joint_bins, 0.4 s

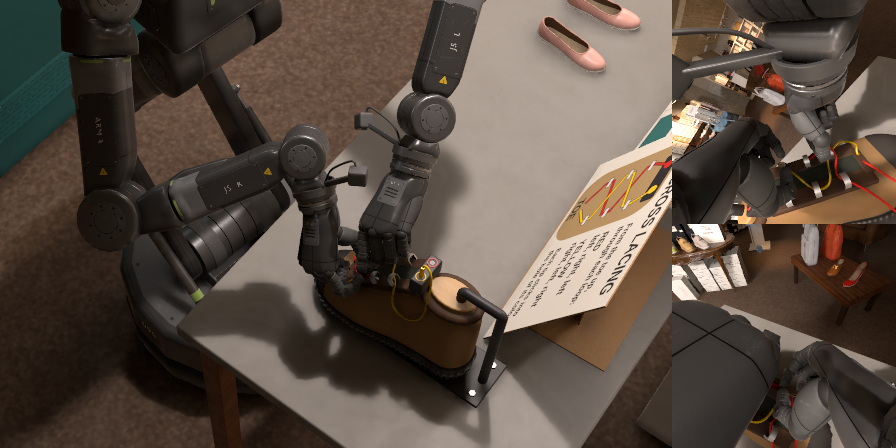R joints 35 29 -47 115 8 -100 132, 496 -148 126, 48 41 -77, 36 -90 -25, 0, tips 18 36 106, 20 53 108, 6 45 63, -10 43 56, -22 42 51. L joints 113 0 -137 84 60 1 39, 520 -124 182, 34 -13 -93, -13 98 -18, 5, tips 18 -32 106, 18 -62 108, 6 -43 74, -10 -40 66, -22 -39 60. Torso joints 327. Base. Camera 1059 -810 1591, -38 40 -84, 69 72 3

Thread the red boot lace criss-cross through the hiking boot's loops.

109 124 122 129 78 152 170 2 128 128 128 128 128 128 128 128 128 128 128 128 128 128 128 96 137 166 132 73 72 123 14 128 128 128 128 128 128 128 128 128 128 128 128 128 128 128 128 128 128 128
